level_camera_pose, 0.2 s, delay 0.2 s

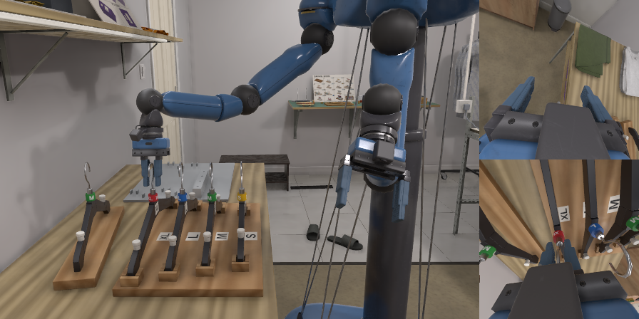R -253 340 1066, -1 98 -20, 100 0 -4, 22. L 227 270 667, -25 77 -59, -96 -27 6, 94. Base. Camera 528, -1 25 97, 100 2 0
R437585517499598480600500496022 L557567417475577441404473506094 B500500500

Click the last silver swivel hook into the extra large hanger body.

R437569517
